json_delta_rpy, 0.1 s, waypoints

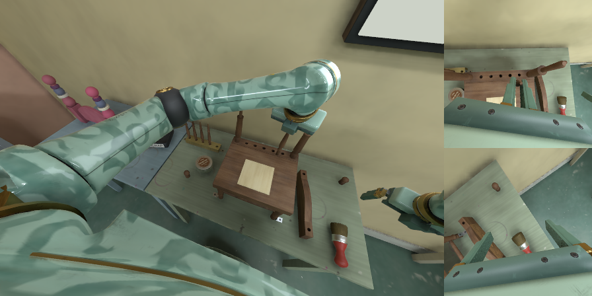R 428 -386 192, 32 -12 -94, -37 -93 -1, 110. L 518 -53 324, 45 -11 -88, -26 -96 -1, 11. Base. Head 21 52. Camera 136 26 648, 58 22 -79, 36 -93 0

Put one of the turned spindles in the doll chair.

{"right": {"position": {"x": 0.1, "y": -0.1, "z": 0.2}}, "left": {"position": {"x": 28.0, "y": -19.5, "z": -10.5}, "rotation": {"roll": -0.5, "pitch": -0.4, "yaw": -0.2}, "grip": 0.00}, "base": {"forward": 0.0, "left": -0.3, "turn_left": 0.0}}
